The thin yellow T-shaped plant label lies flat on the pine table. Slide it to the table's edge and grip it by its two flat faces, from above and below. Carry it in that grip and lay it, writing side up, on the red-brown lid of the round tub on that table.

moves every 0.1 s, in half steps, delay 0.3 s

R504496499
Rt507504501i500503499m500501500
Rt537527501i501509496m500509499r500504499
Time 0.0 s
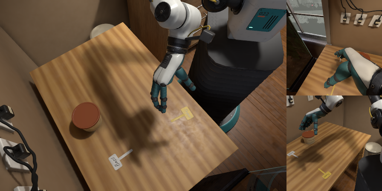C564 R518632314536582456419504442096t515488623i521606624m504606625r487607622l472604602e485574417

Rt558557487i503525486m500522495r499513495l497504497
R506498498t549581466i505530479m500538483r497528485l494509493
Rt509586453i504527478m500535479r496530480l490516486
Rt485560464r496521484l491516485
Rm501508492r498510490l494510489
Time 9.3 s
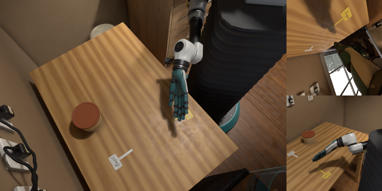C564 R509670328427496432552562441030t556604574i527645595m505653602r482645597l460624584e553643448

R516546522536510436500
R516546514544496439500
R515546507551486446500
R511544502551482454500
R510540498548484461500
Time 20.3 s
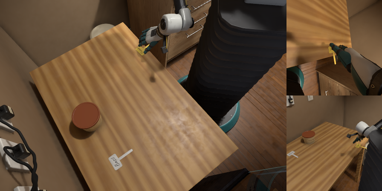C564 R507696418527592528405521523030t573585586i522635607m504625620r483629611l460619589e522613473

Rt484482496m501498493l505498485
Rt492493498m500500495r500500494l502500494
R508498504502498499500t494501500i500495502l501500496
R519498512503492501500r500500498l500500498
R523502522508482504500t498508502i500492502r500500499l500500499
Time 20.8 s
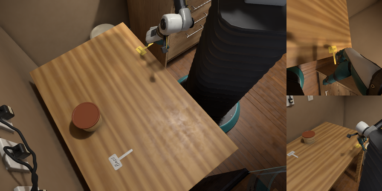C564 R507696418527592528405521523068t521491624i515606623m506543578r490540571l478539564e522613473

R515504531513470508500t499519503i500482503m500500498r500500497l500500498
R503508537521458511500t500505500i500495500m500499500r500500499l500500499
R494508543527448511500i500500499
R488508545534440511500t500503498i500497498m500500501
R488504543540438511500t500506501i500493501m500500499
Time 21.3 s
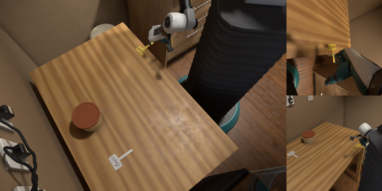C564 R509697423522591535403518513056t515498626i515594627m506544574r490540566l479539560e534616476

R488502538546436509500t500502500i500498500m500501500
R491500533548438508500t500503500i500497500
R494500530549438506500t500506499i500494499m500500501
R498500524550442503500t500508499i500493499
R500500519552442502500t500509500i500497500
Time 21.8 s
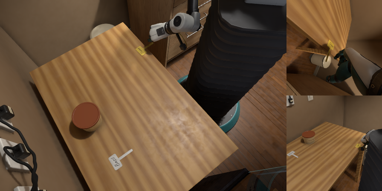C564 R505698435489576564406513468045t515505625i515587626m506543574r490540566l479539559e550617479

R501500515552444502500t500503500i500495500
R504502511554444502500t500503500i500495500
R508504510553444500500t500503500i500495500
R511506507555444499500i500495500
R512508504557446499500t500504500i500495500
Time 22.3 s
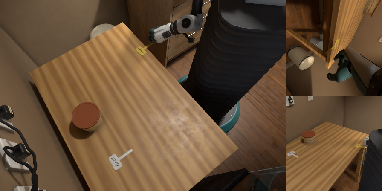C564 R503698441449542575432533435033t515514625i515581626m506544575r490540566l479539559e559617480

R515510499555446499500t500504500i500495500
R518514498554446497500t500504500i500495500
R521516499556446497500t500505500i500495500
R522518496554448497500t500505500i500495500
R523522494554446497500t500505500i500495500
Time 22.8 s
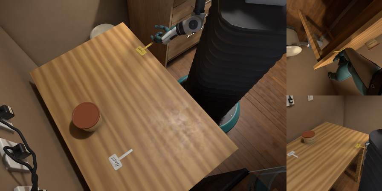C564 R504699442417510554465566434024t515519625i515573626m506543575r490540566l479539559e564616480

R526526495554446497500t500505500
R524526496552448498500t500504499i500496499
R519528495551450499500t501510497i501490497m500500497r500501498l500501498
R511526494544456499500t499500500i499500500m501500500r500500501l501500500
R502522495535464498500t500503500i500498500m500500499r499500500
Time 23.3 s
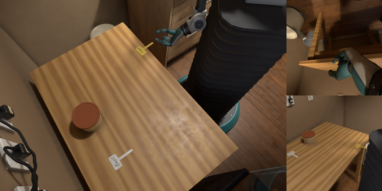C564 R509704440401495511492593463014t515526625i516566626m506543575r490540566l479539559e566616480

R492516495527474499500t500506499i500494499m500500498r500500498l500500498
R482508492516482498500t500499501i500503501m500500501r500500501l500500501
R482504492508490499500m500500502r500500501l500500501
hold
R499498496t500498500
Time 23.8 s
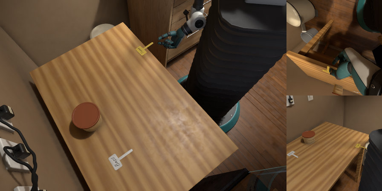C564 R511711438403499474500600496004t515532623i516559624m506543573r490540565l479539558e563616480

hold
hold
R492496496
R482496496t500501500i500499500
R476496492
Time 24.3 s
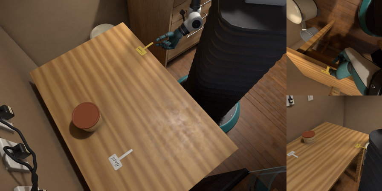C564 R509712436405500470500600500010t515529624i516564626m506543574r490540566l479539559e561616480

R476496492i500498499
R478496491500502500500t500505499i500494498m500500499
R480496492t500503500i500498500m499500500
R487496494t500503499i500497499m500500499
Rt501506498i501494498m500500497r500500498l500500498
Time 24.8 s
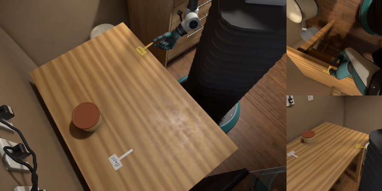C564 R504711436405500470500600500008t515530624i516563626m506543574r490540566l479539559e558617480

Rt500501500i500499500m501500500r501500500l501500500
R502498499t500503500i500498500m500500499r500500499l500500499
Rt499500502i499501502m500500502r500500501l500500501
Rt500501501i500499501l500500501
Rt500503501i500498501
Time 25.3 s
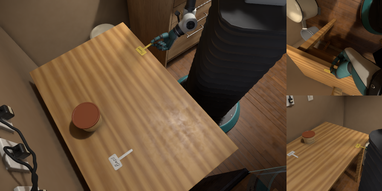C564 R501711435404500471500600500000t516536623i516557624m506543572r490540565l479539558e556617479

Rt500505500i501495500
Rt500505500i501495500
R501496497t500502500
R501488497t500505498i500495498m500500499l500500499
R499480498t500510496i501491496m500500497r500500497l501500497
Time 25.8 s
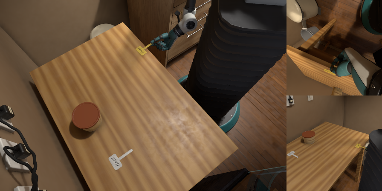C564 R501711435404500471500600500000t515539625i516555626m506543574r490540566l479539560e556617479

R497472499t501512495i502489495
R497470497m500500497r500500497l501501497
R496470495m500500497r500500497l501500497
R496474495m500500497l500500498
R497482497m500500497r500500497l500500498
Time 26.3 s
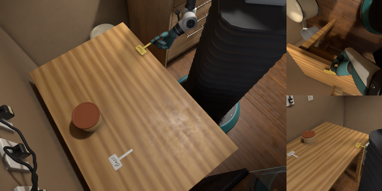C564 R501709435404500471500600500000t515541624i516553625m506543572r490540564l479539557e555615481

hold
Rm500500497r500501497l500501498
hold
Rm500500497l500501498
R497492492m500501498r500501498
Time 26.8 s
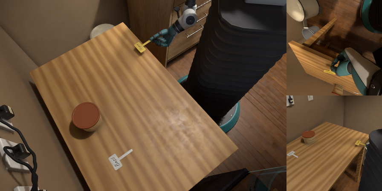C564 R500704435404500471500600500000t515541624i517553625m506544567r490540560l479540554e554612483

R494482483498500501500
R485474469
R477472453496500499500m500501499r499502499l500501499
R465470434493498498500
R455468416492496496500
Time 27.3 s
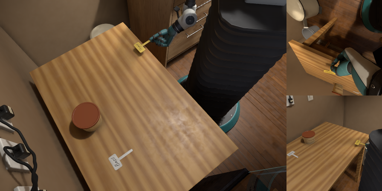C564 R499703433404500471500600499000t515541624i517553625m507544564r490541556l478541551e554611483

R447468406496494495500
R442468400499492496500
R441468396499488496500
R442470398501484496500
R441472396503482497500
